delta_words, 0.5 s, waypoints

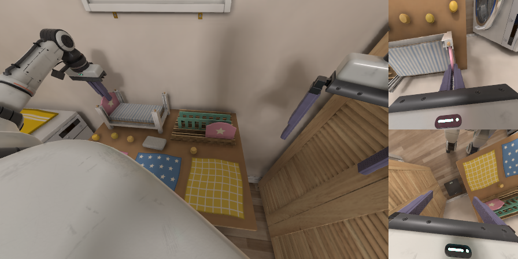R 271 223 165, -1 100 0, -79 -1 62, 128. L -430 346 564, 3 97 26, -99 0 11, 5. Base. Head 38 45. Camera 476, 0 71 70, 100 0 0

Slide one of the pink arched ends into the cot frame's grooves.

R right 0 L down 1 tipaway 0 open 15 B500500500
